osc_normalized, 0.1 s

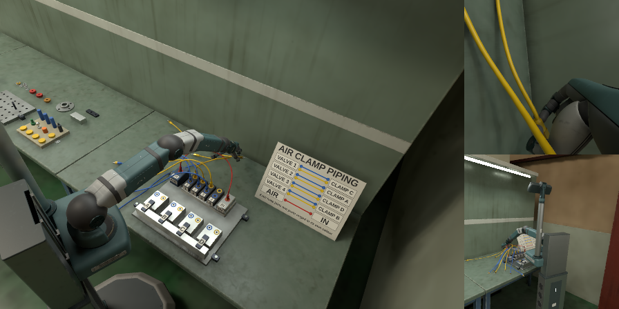R 837 159 49, 39 -36 -85, 67 74 0, 2, tips 19 33 108, 19 54 109, 7 45 63. Base. Camera 44 -645 1156, 48 53 -70, 79 -60 9

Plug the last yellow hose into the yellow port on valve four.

[-0.001, -0.002, 0.137, 0.006, 0.004, -0.008, 1.00, -0.002, -0.024, 0.012, -0.006, 0.018, 0.016, 0.000, 0.002, -0.008, 0.000, 0.000, 0.000]
